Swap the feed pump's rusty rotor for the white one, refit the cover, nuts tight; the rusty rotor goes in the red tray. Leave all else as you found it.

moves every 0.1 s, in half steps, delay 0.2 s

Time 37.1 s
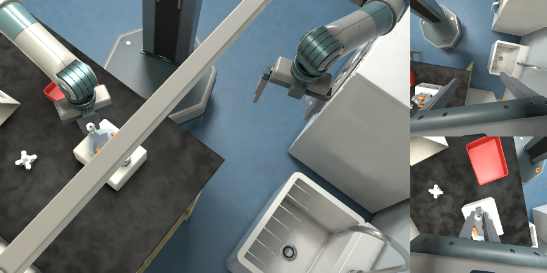C566 R456780372500600500593500537023e397706436 L583737374500600500595500470128e641691433

R443494530501584498500
R443506530501590498500
R446518529500594500500
R455532525502596501500
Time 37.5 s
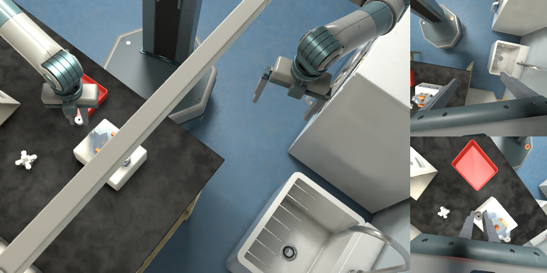C566 R448778376500600500600500499023e390704439 L582737374500600500595500470128e641691433

R463544520502598501500
R474552516500600500500
R481558511500600500500
R489562508498598499500
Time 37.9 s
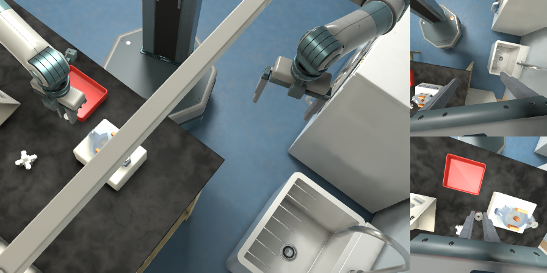C566 R440783380500600500584500446023e384707443 L582737374500600500595500470128e641691433

R493562505500598500500
R496562505500596500500
R498562504500592500500
R499562502497586501500
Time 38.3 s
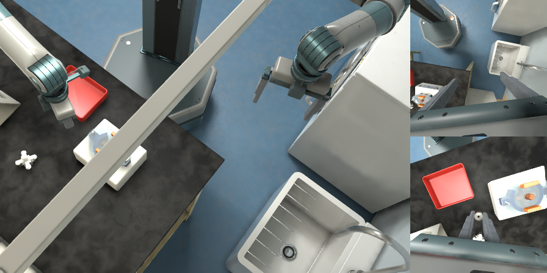C566 R438794381500600500535500406023e382714444 L582737374500600500595500470128e641691433

R499562502497582501500
R498558504498576499500
R498552504498568499500
R501546503500556500500
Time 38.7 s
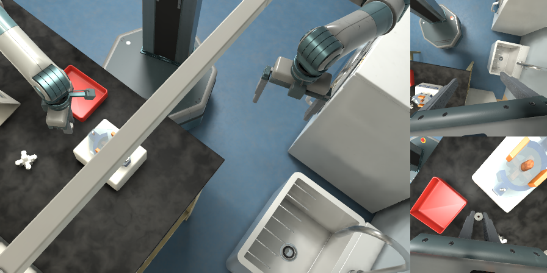C566 R438804381500600500491500400023e383720445 L582737374500600500595500470128e641691433

R499542502500544500500
R501538503500526500500
R498530504
R499518502
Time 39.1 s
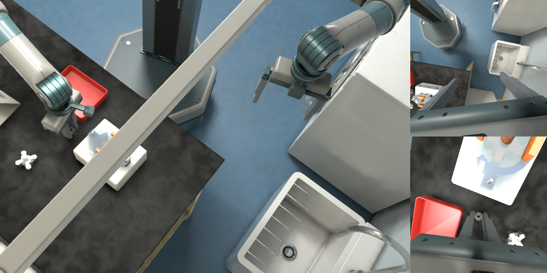C566 R438812381500600501457500410023e385726445 L582737374500600500595500470128e641691433

hold
hold
hold
R498498504500502500500
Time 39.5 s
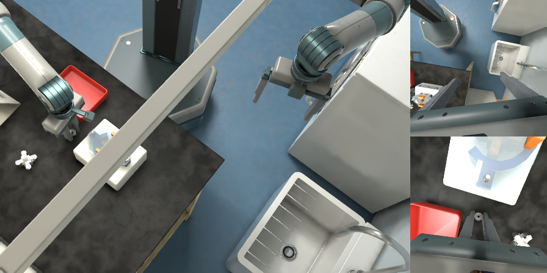C566 R438817381500600500452500412023e385728445 L582737374500600499595500470128e641691433

R498500504500502500515
hold
hold
hold
hold
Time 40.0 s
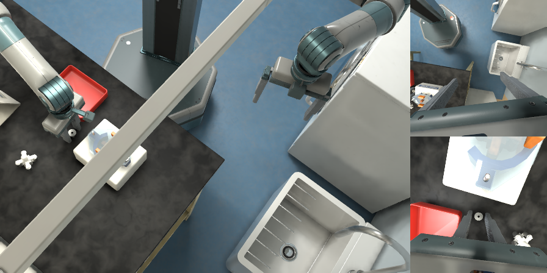C566 R438817381500600500452500412038e385728445 L582737374500600500595500470128e641691433

hold
R499476502
R499454502500504500500
R499430502500520500500
R499420502500538500500
R499410502500556500500e490450497
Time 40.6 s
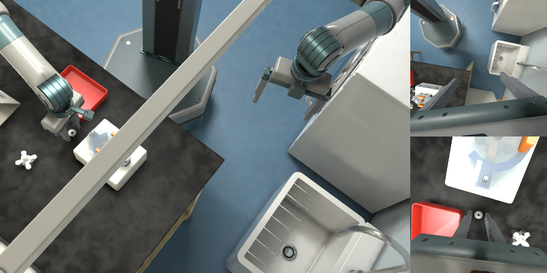C566 R438813381500600500451500413038e385727445 L582737374500600500595500470128e641691433

R501408503500566500500
R502404501500576500500
R504406500500584500508
R514408494500590500500
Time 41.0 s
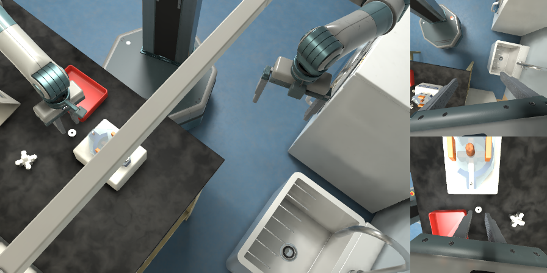C566 R438796381500600500422500437038e382717445 L582737374500600500595500470128e641691433

R527414486500594500500
R546430474500600500500
R560446465500602500500
R572466457500606500500
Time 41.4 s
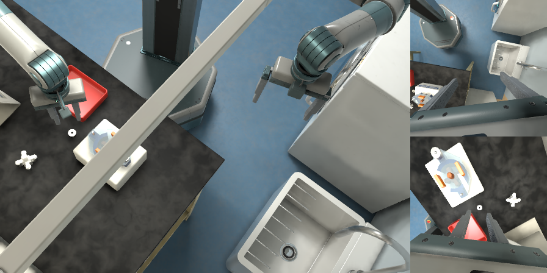C566 R442782378500600500401500486046e385710442 L582737374500600499595500470128e641691433

R576478455500606500500
R578490454500606500500
R578496454500604500500
R578498454498602499500
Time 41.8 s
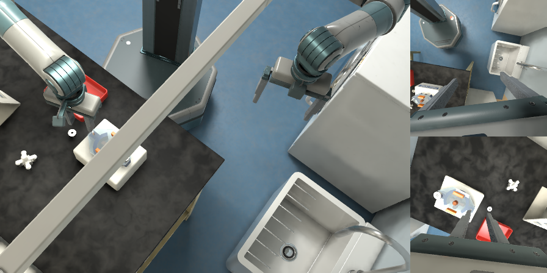C566 R454778371500600501411500545046e398708435 L583737374500600500595500470128e641691433

R578498454497600501500
R579498452497594501500
R579498452497590501500
R575500456498582499500
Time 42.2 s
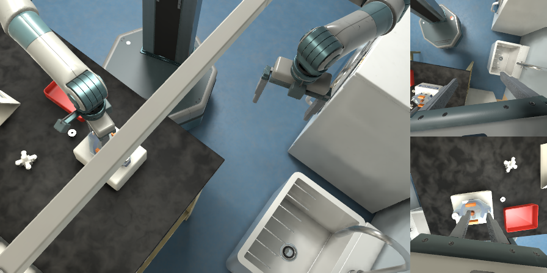C566 R467778362500600501451499587046e415708429 L582737374500600500595500470128e641691433

R568502462498574499500
R553506470498564499500
R537508478497552501500
R519510489499534502500
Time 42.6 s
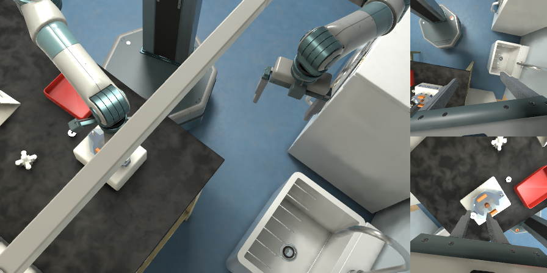C566 R479779355501600501493499600046e432709426 L583737374500600500595500470128e641691433

R508506497
R500504500
R499500502498500499500
R498500504
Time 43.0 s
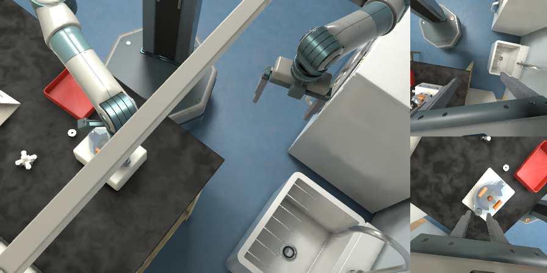C566 R482780353500600501508499600046e437709426 L582737374500600500595500470128e641691433

hold
hold
hold
R498510504500500500492
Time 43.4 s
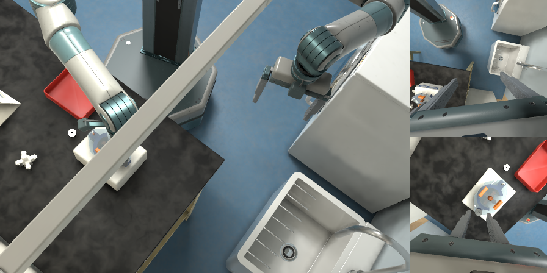C566 R482780353500600500508500600046e436710426 L582737374500600500595500470128e641691433

R498524504
R498536504
R498538504
R500532504
R500524504
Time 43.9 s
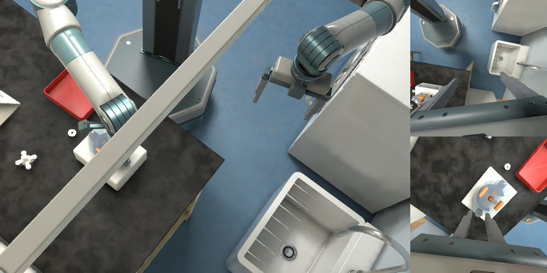C566 R482784353500600500508500600038e437712426 L582737374500600500595500470128e641691433

R499514506
hold
hold
R498498504500500500476
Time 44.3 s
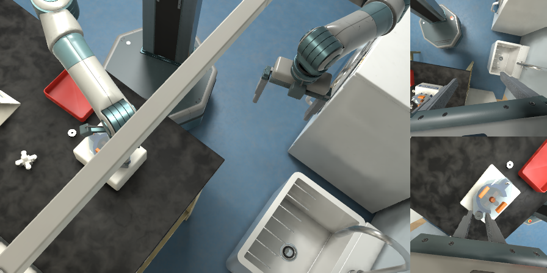C566 R482789353500600500508500600038e437715426 L582737374500600500595500470128e641691433

hold
hold
hold
hold
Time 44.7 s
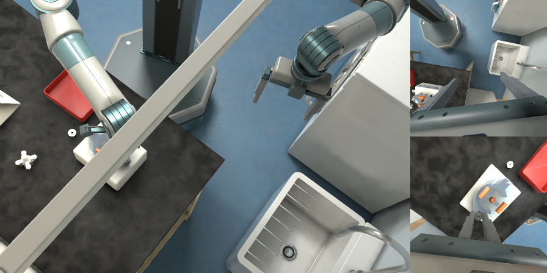C566 R482789353500600500508500600024e437715426 L582737374500600500595500470128e641691433

hold
R498498504500456500500
R498498504500412500500
R498498504500376500500
R498498504500364500500
R498498504500362500500
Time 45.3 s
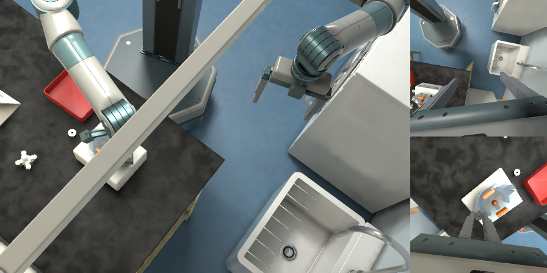C566 R482789353500600500470500595024e438714426 L582737374500600499595500470128e641691433

R498498504500362500500
R498496504500362500500
R499496502500360500500
R499496502500360500500
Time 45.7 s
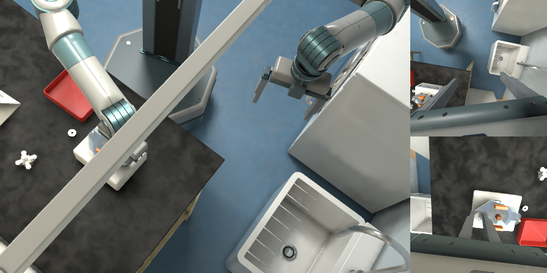C566 R482789353500600500416500554024e438714426 L582737374500600500595500470128e641691433

R499496502500360500500
R499496502500362500500
R501496503500362500500
R501496503500362500500
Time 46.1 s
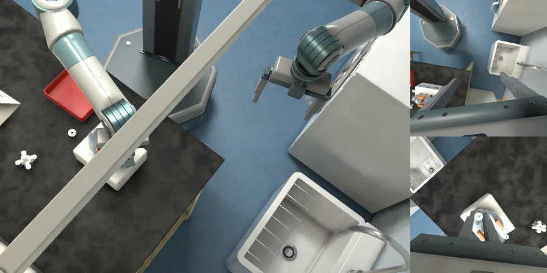C566 R482789353500600500406500467024e438714426 L582737374500600500595500470128e641691433

R501496503498362499500
R501496503501360498500
R501496503501360498500
R501496503501360498500
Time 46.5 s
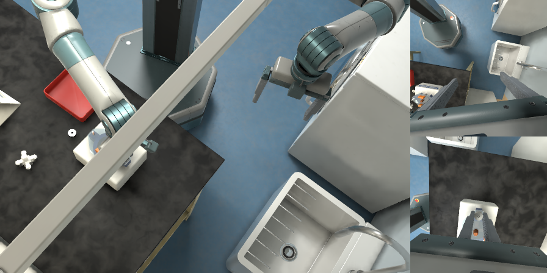C566 R482789353499600500458500409024e438713426 L582737374500600500595500470128e641691433

R501496503501362498500
R501496503501362498500
R501496503501362498500
R500496504500362500500
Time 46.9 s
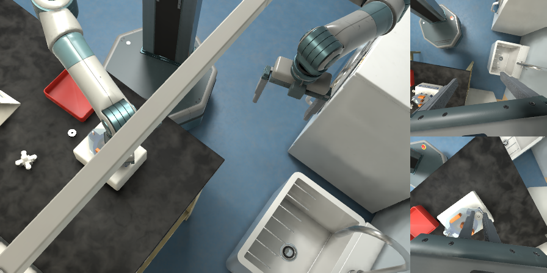C566 R482789353499600500536500407024e438713426 L582737374500600500595500470128e641691433

R500496504500360500500
R500496504500360500500
R500496504500360500500
R500496504500362500500
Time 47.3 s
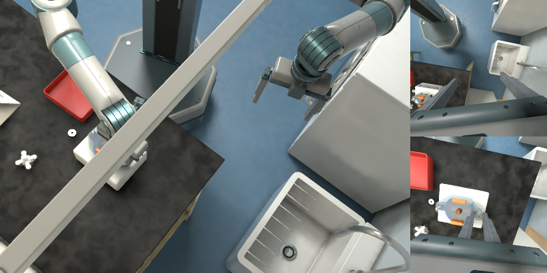C566 R482789353500600500592500461024e437713426 L582737374500600500595500470128e641691433

R500496504500370500500
R500496504500406500500
R500496504500448500500
hold
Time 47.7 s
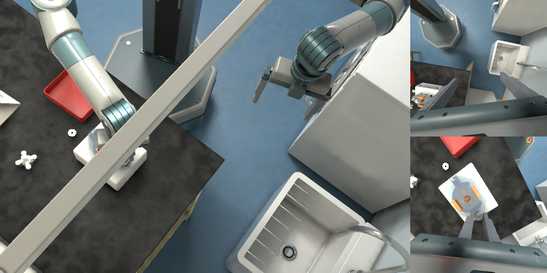C566 R482789353500600500596500527024e437713426 L582737374500600500595500470128e641691433

hold
hold
hold
R500496504500502500510
R500496504500510500509
